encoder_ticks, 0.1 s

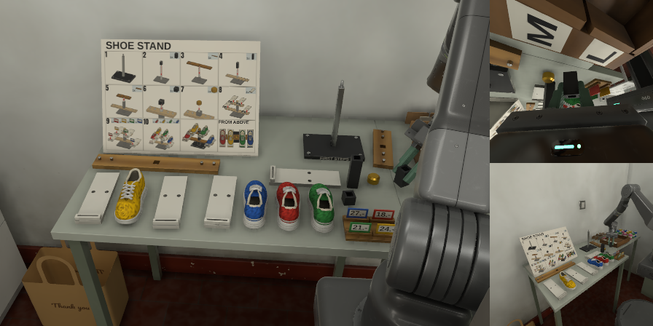R joints 18 60 73 27 80 30, 505 -101 58, -31 56 -77, -87 -49 -1, 25. Torso joints 453. Base. Camera -324 223 687, 80 5 -60, 6 -100 0
2251,2728,2879,2352,2953,2391,25,453,0,0,2048

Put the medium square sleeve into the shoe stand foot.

2238,2694,2856,2380,2985,2459,14,453,0,0,2048
